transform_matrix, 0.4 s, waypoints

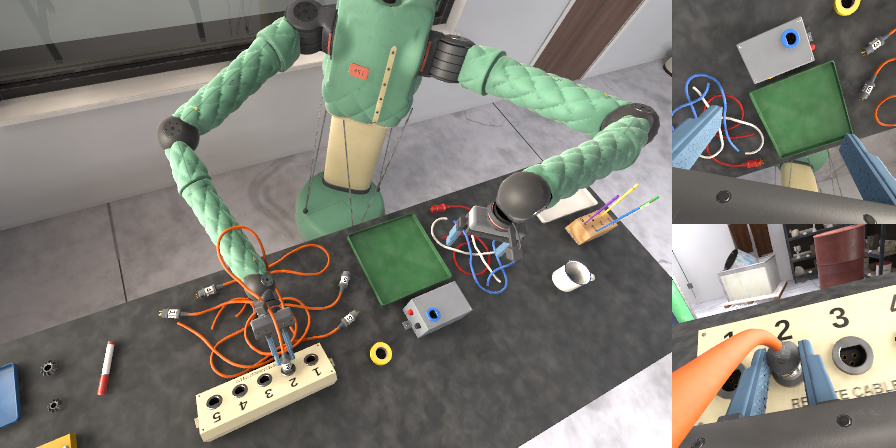R 1037 -67 945, 82 55 -14, 56 -83 0, 27. L 756 319 1245, 0 0 -100, 0 -100 0, 110. Camera 1223 -13 1986, -51 0 -86, -18 98 11
right matrix: 0.116 0.560 0.820 1.037 0.078 -0.828 0.555 -0.067 0.990 0.000 -0.140 0.945; gripper: 0.027
left matrix: 1.000 0.000 -0.002 0.756 0.000 -1.000 0.000 0.319 -0.002 0.000 -1.000 1.245; gripper: 0.110

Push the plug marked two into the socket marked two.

right matrix: 0.121 0.561 0.819 1.045 0.084 -0.828 0.555 -0.061 0.989 0.002 -0.147 0.933; gripper: 0.000
left matrix: 1.000 0.001 -0.002 0.757 0.001 -1.000 0.000 0.320 -0.002 0.000 -1.000 1.244
